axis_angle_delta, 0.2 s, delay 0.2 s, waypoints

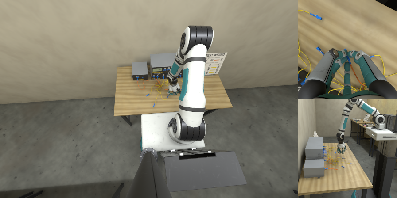R 448 -117 64, -14 -29 -95, 43 84 -32, 28, tips 0 -12 147, 9 0 146, 16 22 141, -16 22 141, -9 0 146. Base. Camera 3 181 950, 41 -3 -91, -8 -100 0

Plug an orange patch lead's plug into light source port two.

position: 1.8 5.4 2.9; rotation: -0.28 0.07 0.96 25.9; gripper: 1.4; thumb: 0.0 0.6 -0.3; index: -1.2 -0.2 -0.6; middle: 0.0 0.0 0.0; ring: 0.0 0.0 -0.1; little: 1.2 -0.2 -0.7
base: 0.0 -0.1 0.0
